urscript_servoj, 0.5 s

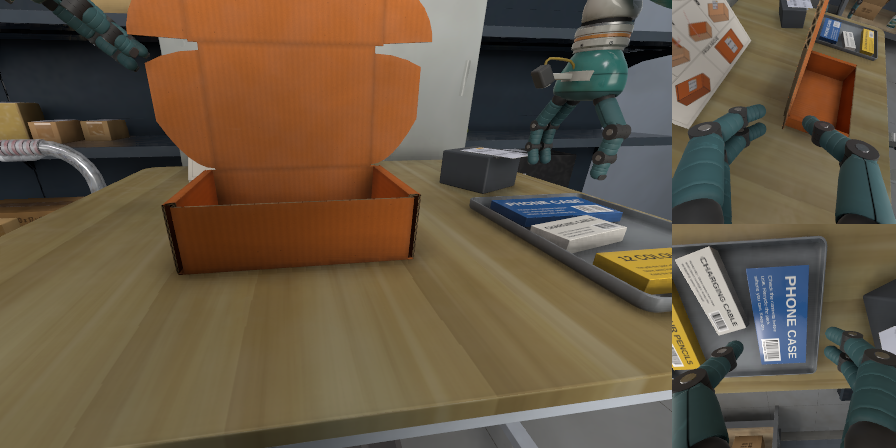R joints 85 66 -31 68 71 -105 13, 615 -409 90, 0 0 -100, 100 4 0, 91, tips 0 -55 145, 12 53 147, -12 54 146. L joints 90 65 -27 74 107 -84 49, 648 206 236, 20 -70 -68, -94 -32 5, 40, tips 0 29 146, 12 -28 146, -12 -28 146. Torso joints 338. Base. Head -6 22. Camera 182 -10 176, 92 -10 -37, -10 -99 0
servoj([1.4855, 1.1474, -0.5450, 1.1803, 1.2443, -1.8251, 0.2232]) # right
rq_move(70) # right
set_thumb([0.000, -0.055, 0.145]) # right
set_index([0.012, 0.053, 0.147]) # right
set_middle([-0.012, 0.054, 0.146]) # right
servoj([1.5751, 1.1273, -0.4643, 1.2916, 1.8666, -1.4612, 0.8531]) # left
rq_move(174) # left
set_thumb([0.000, 0.029, 0.146]) # left
set_index([0.012, -0.028, 0.146]) # left
set_middle([-0.012, -0.028, 0.146]) # left
set_torso([0.338])
set_base([0.000, 0.000, 0.0000])
set_head([-0.1037, 0.3829])

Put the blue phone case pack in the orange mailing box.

servoj([1.3626, 1.1253, -0.5431, 1.1664, 1.2152, -1.7033, 0.2027]) # right
rq_move(69) # right
set_index([0.012, 0.054, 0.147]) # right
set_middle([-0.012, 0.054, 0.147]) # right
servoj([1.5746, 1.1276, -0.4639, 1.2910, 1.8671, -1.4613, 0.8521]) # left
set_index([0.012, -0.029, 0.146]) # left
set_middle([-0.012, -0.029, 0.146]) # left
